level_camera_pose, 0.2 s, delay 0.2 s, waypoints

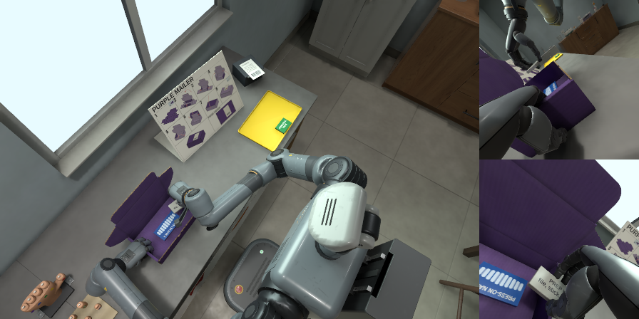R -153 1108 361, 1 100 1, -70 0 71, 35, tips 17 20 123, 26 72 125, 6 72 125, -15 70 121. L -279 1215 184, 14 97 20, -55 24 -80, 3, tips 17 -40 121, 25 -60 124, 6 -60 125, -14 -61 121. Camera 1232, 6 90 44, 100 -6 0
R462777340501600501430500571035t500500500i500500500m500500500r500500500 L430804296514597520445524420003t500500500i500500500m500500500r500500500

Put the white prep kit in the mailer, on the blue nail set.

R447786322501600500422501562020t501510498i500494499m500496499r500498500 L430806296515597519446524420000t503483493i499513496m500508497r500504499
